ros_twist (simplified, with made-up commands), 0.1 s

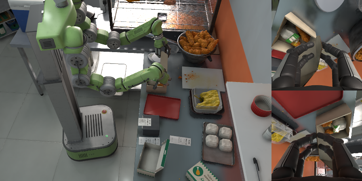R 586 -162 167, 38 40 -84, -74 68 -1, 0, tips 18 -6 146, 18 8 146, -18 11 145, -18 -2 144. L 639 69 168, 27 -26 -93, 88 46 12, 15, tips 19 17 147, 18 -15 146, -18 -15 147, -18 15 147. Base. Camera 225 -1218 1391, 10 63 -77, 99 -16 -1

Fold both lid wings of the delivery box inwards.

right_twist: {linear: {x: -0.024, y: 0.013, z: 0.001}, angular: {x: 0.08, y: -0.03, z: -0.60}}
right_gripper: {position: 0.000}
right_thumb: {thumb_x: 0.000, thumb_y: 0.000, thumb_z: 0.000}
right_index: {index_x: 0.000, index_y: 0.000, index_z: 0.000}
right_middle: {middle_x: 0.000, middle_y: 0.000, middle_z: 0.000}
right_ring: {ring_x: 0.000, ring_y: 0.000, ring_z: 0.000}
left_twist: {linear: {x: -0.019, y: -0.013, z: 0.005}, angular: {x: -0.24, y: -0.04, z: 0.53}}
left_gripper: {position: 0.014}
left_thumb: {thumb_x: 0.000, thumb_y: 0.000, thumb_z: 0.000}
left_index: {index_x: 0.000, index_y: 0.000, index_z: 0.000}
left_middle: {middle_x: 0.000, middle_y: 0.000, middle_z: 0.000}
left_ring: {ring_x: 0.000, ring_y: 0.000, ring_z: 0.000}
cmd_vel: {linear: {x: 0.000, y: 0.000}, angular: {z: 0.00}}
